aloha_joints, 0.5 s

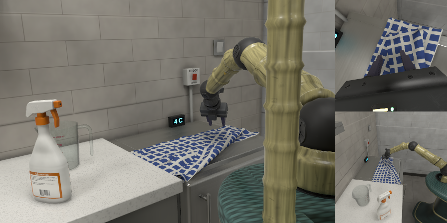R joints 2 65 15 59 118 -35 -105, 829 -16 63, 56 -30 -77, -48 -88 -1, 49. Torso joints 683. Camera -432 353 401, 97 -11 -21, -13 -99 -5
[0.034, 1.136, 0.253, 1.036, 2.056, -0.605, -1.825, 0.44, 0.683]

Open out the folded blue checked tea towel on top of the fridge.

[0.049, 1.257, 0.294, 0.839, 2.055, -0.621, -1.938, 0.44, 0.683]
